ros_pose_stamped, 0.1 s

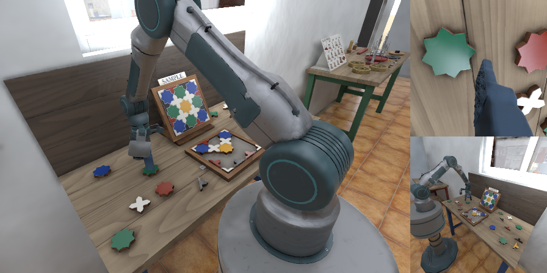R 515 234 57, -19 0 -98, -98 5 19, 77. Base. Camera -172 272 611, 78 -31 -55, -40 -92 -4
pose: {position: {x: 0.5154, y: 0.2343, z: 0.0565}, orientation: {x: 0.686, y: -0.721, z: -0.068, w: 0.069}}
gripper: {position: 0.0769}
base: {forward: 0.0000, left: 0.0000, turn_left: 0.000}

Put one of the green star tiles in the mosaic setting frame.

pose: {position: {x: 0.5154, y: 0.2344, z: 0.0502}, orientation: {x: 0.689, y: -0.718, z: -0.072, w: 0.070}}
base: {forward: 0.0001, left: 0.0002, turn_left: 0.000}
